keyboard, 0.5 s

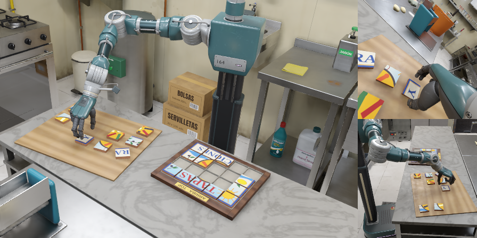R -309 840 1253, 0 100 0, -44 0 -90, 62, tips 15 8 125, 24 85 126, 6 85 125, -10 40 66, -21 39 60. Base. Camera 897, 3 52 85, 100 -6 0

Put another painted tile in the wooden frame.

> a8 f8 w2
